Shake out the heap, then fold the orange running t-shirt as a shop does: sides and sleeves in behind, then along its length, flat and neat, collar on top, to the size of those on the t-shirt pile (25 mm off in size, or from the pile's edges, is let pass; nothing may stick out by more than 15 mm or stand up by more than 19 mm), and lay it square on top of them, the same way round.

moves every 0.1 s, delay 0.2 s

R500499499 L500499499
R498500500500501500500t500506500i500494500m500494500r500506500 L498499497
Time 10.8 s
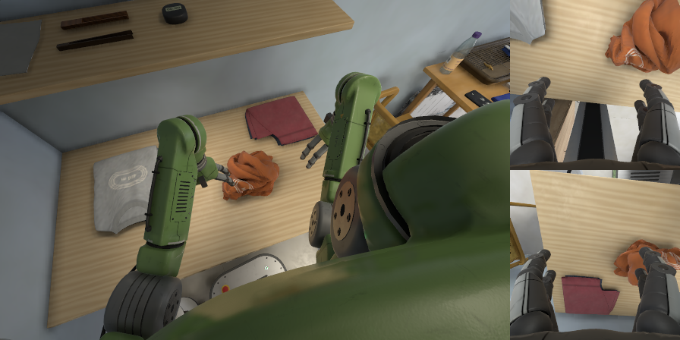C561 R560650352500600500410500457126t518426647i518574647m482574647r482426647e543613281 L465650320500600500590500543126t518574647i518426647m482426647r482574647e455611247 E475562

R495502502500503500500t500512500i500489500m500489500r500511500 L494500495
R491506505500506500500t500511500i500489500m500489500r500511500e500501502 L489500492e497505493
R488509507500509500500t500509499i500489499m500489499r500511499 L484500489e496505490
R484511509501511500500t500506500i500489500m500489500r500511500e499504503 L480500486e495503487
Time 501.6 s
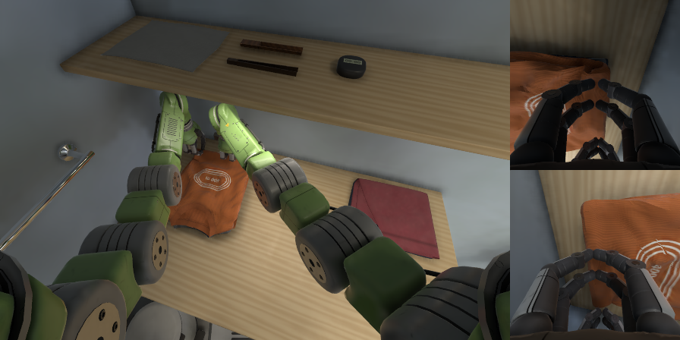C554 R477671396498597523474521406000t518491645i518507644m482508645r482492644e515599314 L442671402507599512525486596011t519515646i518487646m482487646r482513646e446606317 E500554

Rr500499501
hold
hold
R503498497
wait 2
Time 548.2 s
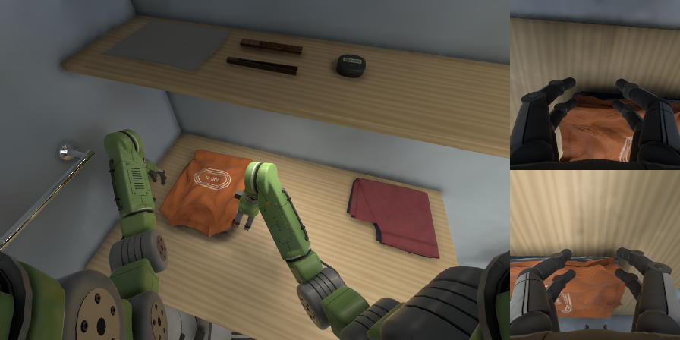C554 R493674333481598506475501403077t518453647i518546647m482546647r482454647e541641267 L407673357494600503525499597070t519544647i518458647m482458647r482542647e438625285 E500554

R496489501501501496500t500485500i500516500m500516500r500484500 L507488500501500500500t500515500i500481499m500481499r500519499
R495489502500501496500t500490499m500510499r500490499 L508488500501500500500t500513500i500486500m500486500r500514500
R494489503500500496500 L509488499501500499500
R492489504501500496500 L511490499501500499500
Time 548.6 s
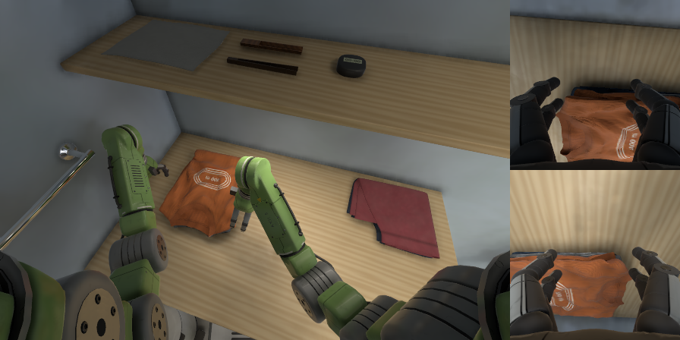C554 R491670335487599507474504404118t518433647i518567647m482566647r482433647e538638270 L409669358495600504525497597113t519564647i518435646m482435647r482565646e439624285 E500554

R492489504501500497500 L512490499r500501500
R492490504501500497500 L511491499501500499500
R493491503501500497500t500501500 L510491499
R494493502 L508494499
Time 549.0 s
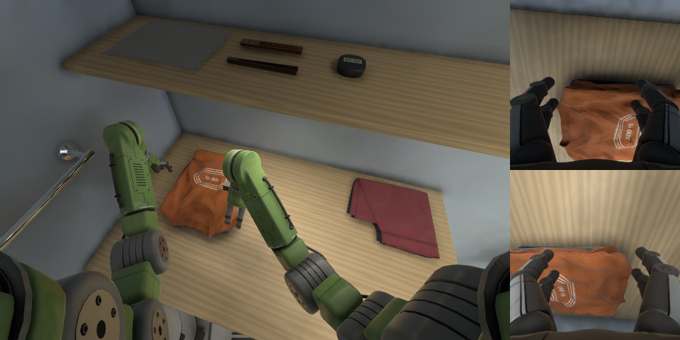C554 R488665337492599508474506404121t518431646i518568647m482568646r482432646e533635274 L413665358496600506525496597120t519568647i518432647m482432647r482568647e441623284 E500554

R496495501500500499500 L506495499
L504497499
hold
hold
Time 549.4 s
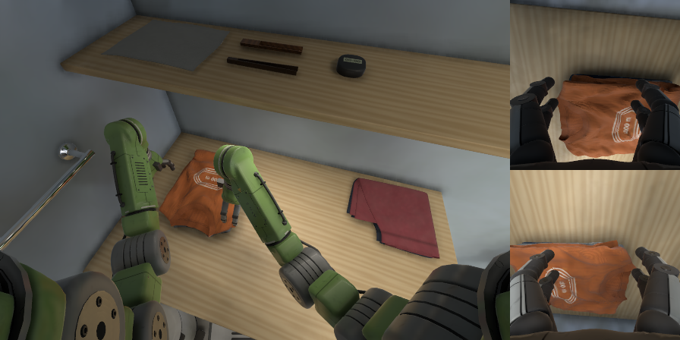C554 R486664338495600508474507404120t518432646i518568647m482568646r482432646e531633276 L416663357496600506525495597120t519568647i518432647m482432647r482568647e441623283 E500554

R501499499
R500499500
R498498500 L503498499501500500500
R496498501500500499500 L506498499
R493497502 L509497498501501499500
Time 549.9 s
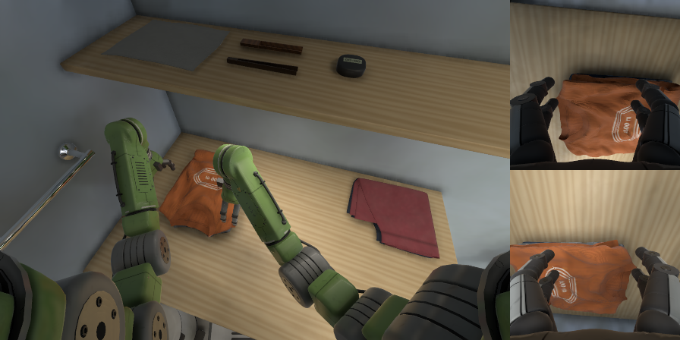C554 R485663338495600508474507404120t518432646i518568647m482568646r482432646e531633276 L416663357496600506525495597120t519568647i518432647m482432647r482568647e441623283 E500554

R490497503500500498500 L512496497
R487496504500500498500 L515495497500500498500
R486495504500500498500 L517495497500500498500
R486495505501500498500 L518495497501500498500
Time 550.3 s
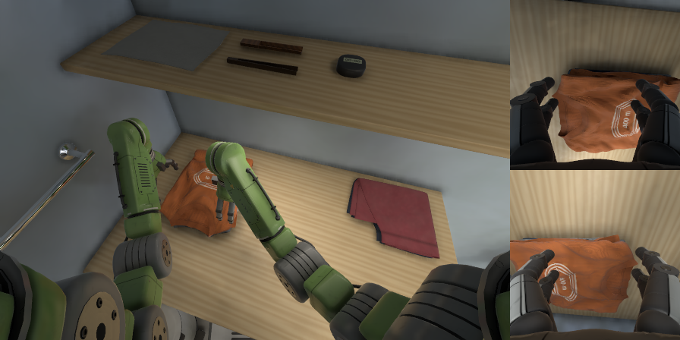C554 R481662340498600508475507404120t518432646i518568647m482568646r482432646e527630279 L421662357498600507526494596120t519568647i518432647m482432647r482568647e443623282 E500554

R485495505501500498500 L517495496501500498500
R486495505500500498500 L516495497501500498500
R489495504 L514496497500500498500
R492496502500500499500 L511497498
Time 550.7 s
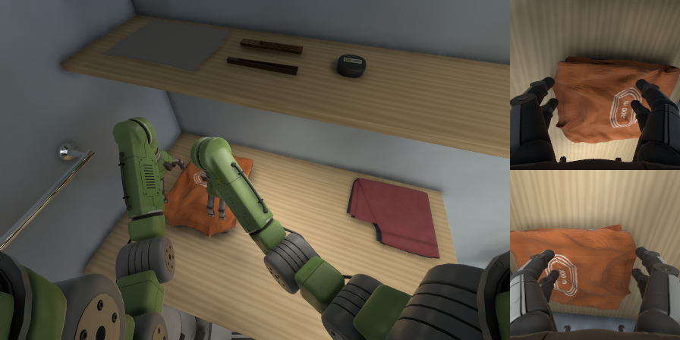C554 R475661342501600508475508404120t518432646i518568647m482568646r482432646e521627283 L428660356501600508526492596120t519568647i518432647m482432647r482568647e445623280 E500554

R495497501 L508497498500500499500
R498498501
hold
hold
